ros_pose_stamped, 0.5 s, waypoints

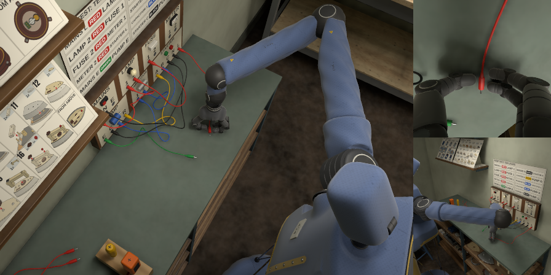R 563 -478 2, 1 0 -100, -91 -40 -1, 22, tips 0 -23 159, 15 21 160, -15 21 160. Base. Camera 353 367 1489, 12 -47 -87, -92 -37 7
pose: {position: {x: 0.5629, y: -0.4777, z: 0.0019}, orientation: {x: -0.838, y: 0.546, z: -0.003, w: 0.003}}
gripper: {position: 0.0216}
thumb: {thumb_x: 0.0000, thumb_y: -0.0231, thumb_z: 0.1586}
index: {index_x: 0.0152, index_y: 0.0210, index_z: 0.1597}
middle: {middle_x: -0.0152, middle_y: 0.0210, middle_z: 0.1597}
base: {forward: 0.0000, left: 0.0000, turn_left: 0.000}

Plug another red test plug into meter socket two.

pose: {position: {x: 0.5626, y: -0.4782, z: -0.0033}, orientation: {x: -0.838, y: 0.546, z: -0.003, w: 0.004}}
gripper: {position: 0.0085}
thumb: {thumb_x: 0.0000, thumb_y: -0.0168, thumb_z: 0.1592}
index: {index_x: 0.0152, index_y: 0.0136, index_z: 0.1603}
middle: {middle_x: -0.0152, middle_y: 0.0137, middle_z: 0.1603}
base: {forward: 0.0001, left: 0.0000, turn_left: 0.000}
